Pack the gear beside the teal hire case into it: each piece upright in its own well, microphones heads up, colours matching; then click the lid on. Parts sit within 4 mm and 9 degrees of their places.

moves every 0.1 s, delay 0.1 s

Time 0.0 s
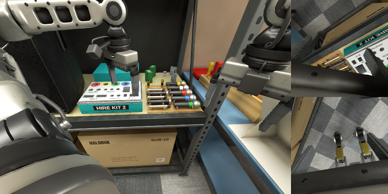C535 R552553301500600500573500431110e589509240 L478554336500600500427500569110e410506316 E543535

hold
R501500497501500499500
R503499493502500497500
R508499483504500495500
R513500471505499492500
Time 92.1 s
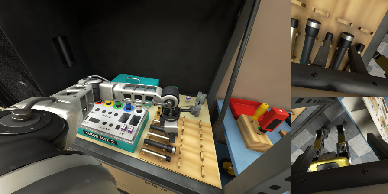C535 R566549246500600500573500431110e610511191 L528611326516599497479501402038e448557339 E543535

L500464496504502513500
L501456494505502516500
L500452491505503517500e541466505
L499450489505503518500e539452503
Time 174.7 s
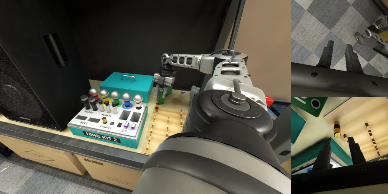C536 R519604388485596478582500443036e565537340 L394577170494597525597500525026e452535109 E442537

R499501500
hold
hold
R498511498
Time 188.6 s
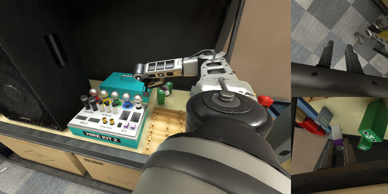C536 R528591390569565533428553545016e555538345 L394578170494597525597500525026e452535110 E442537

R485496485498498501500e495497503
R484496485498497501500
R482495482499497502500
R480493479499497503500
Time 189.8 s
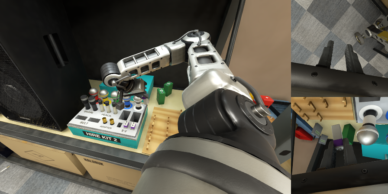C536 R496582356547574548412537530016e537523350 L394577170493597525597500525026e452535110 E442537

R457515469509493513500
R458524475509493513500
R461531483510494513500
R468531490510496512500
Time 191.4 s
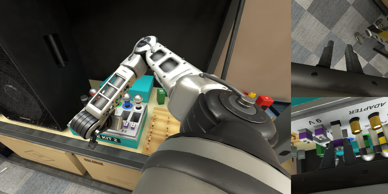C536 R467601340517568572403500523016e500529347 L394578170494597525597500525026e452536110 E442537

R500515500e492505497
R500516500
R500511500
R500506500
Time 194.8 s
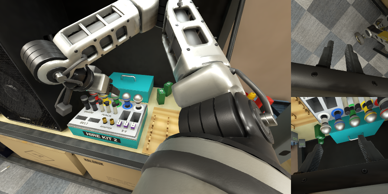C536 R461561340514575565403496526075e514500342 L394577170494597525597500525026e452535110 E442537

R491514538491504509500e524526516
R495517547492505510500e528530515
R503519556493506510500e532533513
R515522565495508509500e536532509
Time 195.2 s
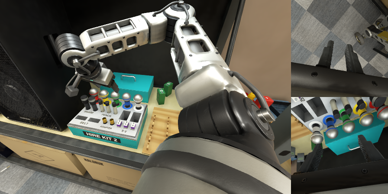C536 R458567355508584554406488532075e522509347 L394578170494597525597500525026e452536110 E442537

R529525572497509508500e540533505
R544528576500510505500e544534501
R561530576502510502500e545532496
R578532572504511500500
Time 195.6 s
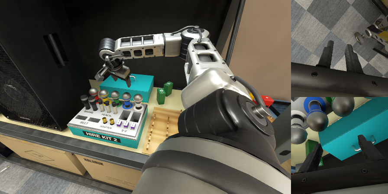C536 R474579390506587549414480547075e544527349 L394577170494597525597500525026e452535109 E442537

R593531565505511497500
R604529554505511493500
R611526542505511491500
R612521529505510489500
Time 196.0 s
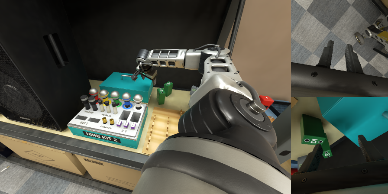C536 R510591414518584551421481558075e558535344 L394577170494597525597500525026e452535109 E442537

R609516517503509488500
R601511508502507488500
R589507501502506488500
R573503496501505490500
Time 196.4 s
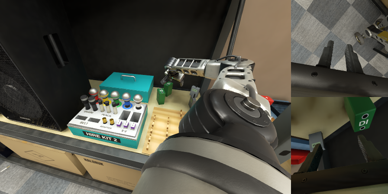C536 R563599423541576551428493569075e575541332 L394577170494597525597500525026e452535109 E442537

R555501494500504492500
R536500495500503495500
R517500498
R505500499500500499500
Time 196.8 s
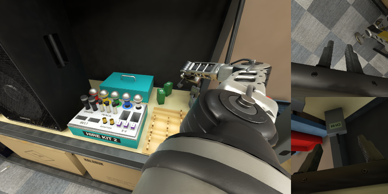C536 R584600421551571548431500573075e579541328 L394577170494597525597500525026e452536110 E442537

R500500500500500499500
hold
hold
hold
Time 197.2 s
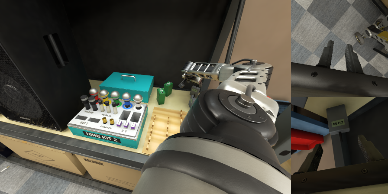C536 R585600421551571549431500573075e579541328 L394577170494597525597500525026e452535110 E442537

R504509505500502500500
R509519510500503500500
R513524514500503500500
R515526514500502500500
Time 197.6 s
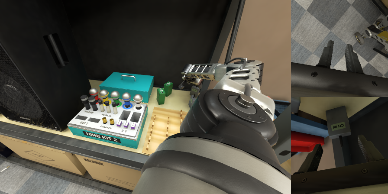C536 R588606424553571547433500575075e575541331 L394577170494597525597500525026e452535109 E442537

R515526513
R514523512
R509515509
R504508505
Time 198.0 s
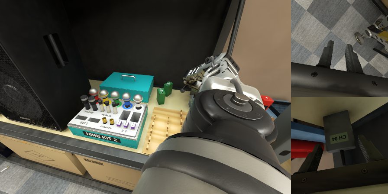C536 R594616429554570546434500575075e562539341 L394577170494597525597500525026e452535109 E442537

R502504501500501501500
hold
R500500500500500500500
R500500500500500500460
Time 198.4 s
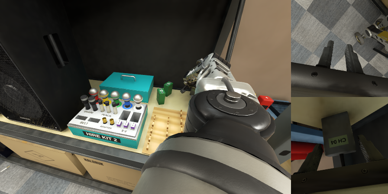C536 R595618430553571546435500576075e557540344 L394577170493597525597500525026e452536110 E442537

R500500500500500500460
R500500500500500500460
R500500500500500500490
R500500500500500500490
R500500500500500500490
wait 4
R500497500
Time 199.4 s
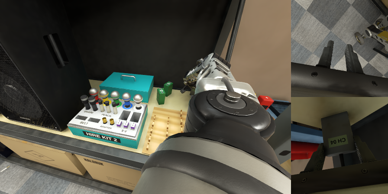C536 R595618430553571546435500576058e557540344 L394577170494597525597500525026e452536110 E442537

R499492499
R495481498496499503500
R488471496491498506500
R477465492487497508500e520497488
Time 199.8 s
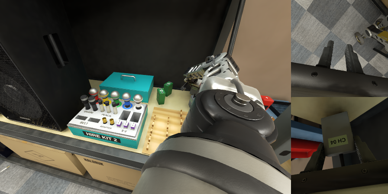C536 R593612430551575543434501575058e562539342 L394577170494597525597500525026e452535109 E442537

R466464489486496509500
R457468486485496509500
R453474484485496509500
R450477483486496509500
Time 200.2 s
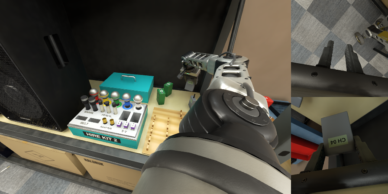C536 R577597424537588528429507570058e568539338 L394578170493597525597500525026e452535110 E442537

R449480482486496509500
R447482481487494509500
R446483481489493510500
R447484480490492510500
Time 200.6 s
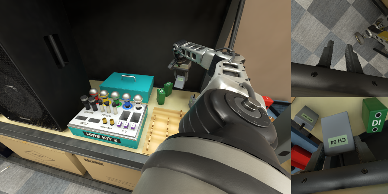C536 R555589416523597513423510563058e564537340 L394578170494597525597500525026e452535109 E442537

R446486479491492510500
R446487479492493509500
R446487479493493509500
R447489478495494508500
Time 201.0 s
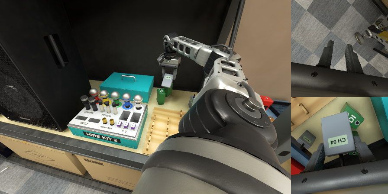C536 R529581407506600502414504551058e560535343 L394578170494597525597500525026e452535109 E442537

R448490477497495507500
R448490477498494506500
R448490477499495506500
R449491477500496505500
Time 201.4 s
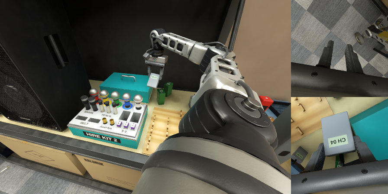C536 R509577398497600499411498545058e557534344 L394578170493597525597500525026e452535109 E442537

R451492476502495504500
R451493476504496504500
R451494476505496503500
R452495476506496501500
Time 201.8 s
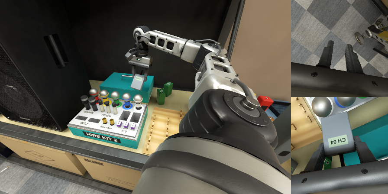C536 R487574387492600503408491539058e552532346 L394578170493597525597500525026e452535109 E442537

R453496475507497500500
R453498475509497500500e473490506
R454499474510497499500
R455499474511497498500
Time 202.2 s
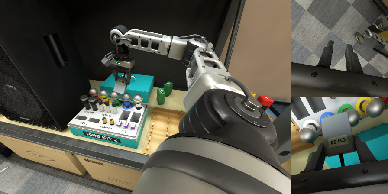C536 R463572375492598517406486532058e538527350 L394577170494597525597500525026e452535110 E442537

R455503474512497496500
R455506474513497495500
R456508474513497495500e449489496
R458512475514498495500e445489491
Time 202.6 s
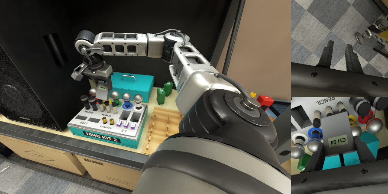C536 R443575363498593536404488525058e517523350 L394577170493597525597500525026e452536109 E442537

R459515477515498494500
R460521479516498492500
R461525483516499492500
R465527488514500492500
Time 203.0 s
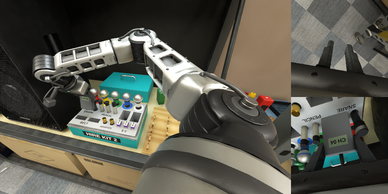C536 R427582355506584555402493521058e496523345 L394577170493597525597500525026e452535110 E442537

R470527493513501492500
R479521497510502494500
R487513499506502496500
R495505501
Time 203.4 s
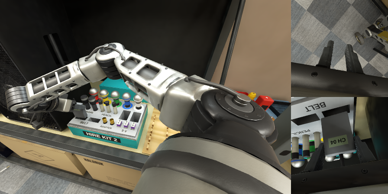C536 R415593352516571568403500523058e473531331 L394577170494597525597500525026e452535110 E442537

hold
hold
hold
R500501500501500500500
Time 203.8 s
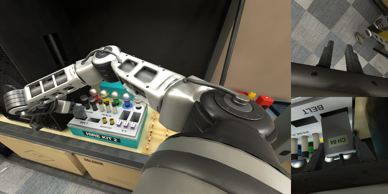C536 R415593353516571569403500523058e473532330 L394577170494597525597500525026e452535110 E442537

R500502500
R500505499
R500508499
R500514500500499500500
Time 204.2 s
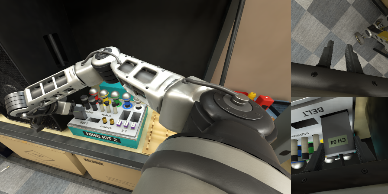C536 R415595352516570569403500523058e472533330 L394577170494597525597500525026e452536110 E442537

R500519500
R500522500
R500523500
R500516500
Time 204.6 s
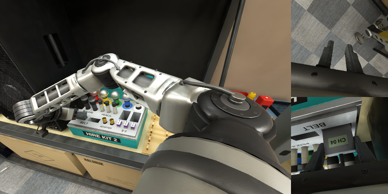C536 R415605352516570569403500522058e471538329 L394577170494597525597500525026e452536110 E442537

R500508500
R500503500
hold
hold
R500501500500500500510
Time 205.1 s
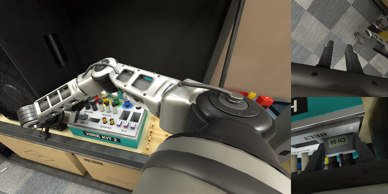C536 R415607352516570569402500522058e471540329 L394577170493597525597500525026e452536110 E442537

R500501500500500500507
hold
hold
R500497499
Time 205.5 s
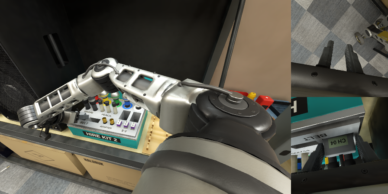C536 R415607352516570569402500522065e471540329 L394577170494597525597500525026e452536110 E442537

R499492497
R498484493
R497474488
R501467486498501503510
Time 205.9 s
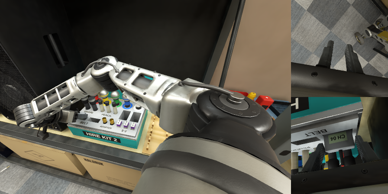C536 R414602350516570569402500522065e471536329 L394577170494597525597500525026e452535109 E442537

R509464487495503507500
R522467494493505510500
R536475502490507512500e545479532
R545483509488507512500
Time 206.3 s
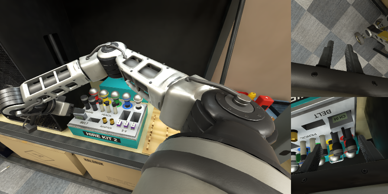C536 R421587346510577563404490527075e484526339 L394577170494597525597500525026e452536110 E442537

R548489513488507511500
R549494515488508510500
R549497517488508509500
R549500519488508508500
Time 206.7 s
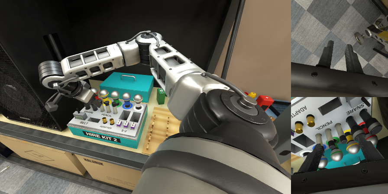C536 R442583352502588547411480540075e512526350 L394577170494597525597500525026e452536110 E442537

R549501519488508507500
R548502520488509505500
R548503520489509503500
R548505521489509502500
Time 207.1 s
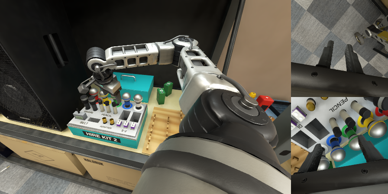C536 R464583360498595530419480555075e540530350 L394577170494597525597500525026e452536110 E442537

R548506521490510501500
R549507522491511499500
R549507522492512497500
R548508522493513496500
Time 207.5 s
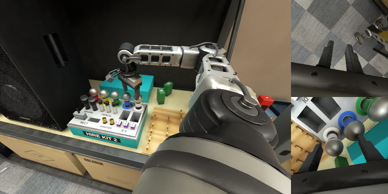C536 R485586370500599516429489570075e557535344 L394577170494597525597500525026e452536110 E442537

R548509522494514495500
R549509523494515494500
R549510522495515493500
R548510521497516492500
